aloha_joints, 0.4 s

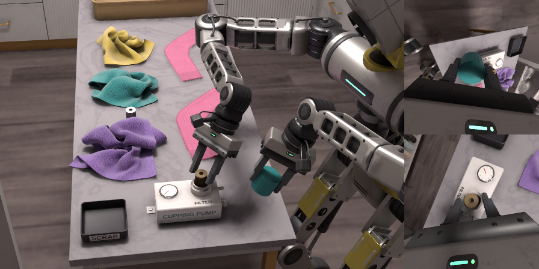R joints 86 39 -92 118 -121 74 65, 467 -81 924, 47 16 -87, 32 -95 0, 46. L joints 112 38 -100 129 -97 73 147, 383 71 997, 37 -17 -91, 72 -57 40, 51. Torso joints 378. Base. Camera 948 860 1902, -35 -69 -63, -90 43 2
[1.960, 0.666, -1.750, 2.259, -1.690, 1.266, 2.563, 0.46, 1.509, 0.675, -1.599, 2.054, -2.115, 1.290, 1.131, 0.42, 0.378, 0.000, 0.000, 0.000]

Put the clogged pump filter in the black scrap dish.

[1.960, 0.666, -1.750, 2.259, -1.690, 1.266, 2.563, 0.37, 1.498, 0.678, -1.604, 2.057, -2.129, 1.283, 1.135, 0.05, 0.378, 0.000, 0.000, 0.000]
